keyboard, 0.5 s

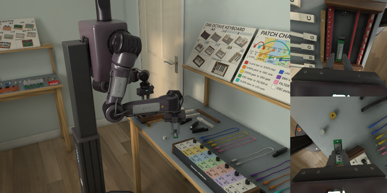R 137 716 1274, 4 100 3, 100 -4 -6, 19. L -26 740 1735, 0 100 -1, -88 0 -47, 26. Base. Camera 804, -1 37 93, 100 4 0

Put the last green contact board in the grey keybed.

R> x19 L> d47 f1 w61 q35 z5
